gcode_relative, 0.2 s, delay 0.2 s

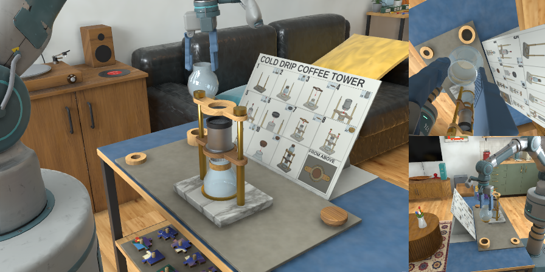R 628 339 266, 5 -3 -100, 82 -57 5, 51. Base. Camera 44 -644 542, 45 80 -39, 86 -50 -4

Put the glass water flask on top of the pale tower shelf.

G91 G1 X-13.0 Y-36.9 Z28.1 A0.0 B0.0 C0.0 S43.3
